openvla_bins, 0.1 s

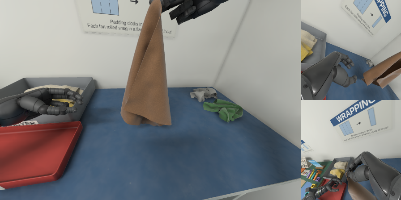R 14 -196 220, -90 43 10, -18 -55 81, 0, tips 14 39 125, 24 47 125, 7 49 125, -10 43 56, -22 42 51. L -215 12 302, 93 17 32, 17 56 -81, 30, tips 15 -24 124, 24 -70 125, 6 -69 126, -10 -40 66, -21 -39 60. Base. Head -10 12. Camera 1131, 7 -83 -55

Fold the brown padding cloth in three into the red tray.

128 128 128 128 128 128 0 128 128 128 128 128 128 128 128 128 128 128 128 128 128 128 128 128 128 128 128 128 79 128 128 128 128 128 128 128 128 128 128 128 128 128 128 128 128 128 128 128 128
